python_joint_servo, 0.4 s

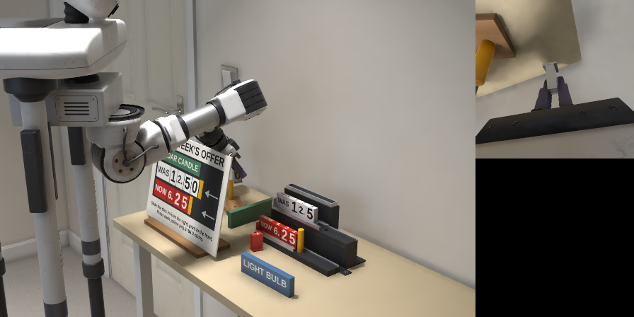R joints -30 106 -113 97 -114 73 -72, 505 563 68, 53 26 -81, -44 90 0, 13. Torso joints 675. Base. Camera 559 -1395 753, -3 95 -31, 100 3 0
arm.servo_j([-0.521, 1.844, -1.975, 1.695, -1.981, 1.280, -1.255])
arm.gripper.move(0.013)
torso.move(0.675)
base.move(0.000, 0.000, 0.000)

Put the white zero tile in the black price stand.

arm.servo_j([-0.305, 1.911, -1.858, 1.859, -1.925, 1.409, -1.180])
arm.gripper.move(0.000)
torso.move(0.674)
